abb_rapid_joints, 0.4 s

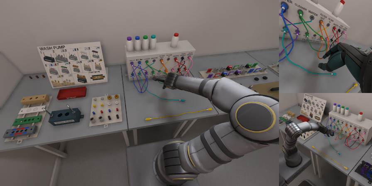R joints 100 26 95 131 95 -33 -79, 468 -96 144, 20 15 -97, 74 -67 6, 11, tips 12 23 104, 13 56 105, 5 37 62. Torso joints 568. Base. Head -10 51. Camera 14 145 675, 62 -11 -78, -17 -98 0
MoveAbsJ [100.1,26.0,95.5,130.9,95.3,-33.0,-78.8], vmax, fine, tool0;
g_MoveTo 10.9;
Set_thumb [12.4,22.7,104.1];
Set_index [13.0,55.6,105.2];
Set_middle [5.1,36.8,62.4];
Set_torso [568.3];
Set_base [0.0,0.0,0.0];
Set_head [-10.0,50.9];

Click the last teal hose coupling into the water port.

MoveAbsJ [96.2,21.8,85.1,133.8,84.0,-33.9,-84.8], vmax, fine, tool0;
g_MoveTo 11.2;
Set_thumb [12.6,22.2,104.2];
Set_index [12.2,56.1,105.2];
Set_middle [4.8,36.0,61.6];
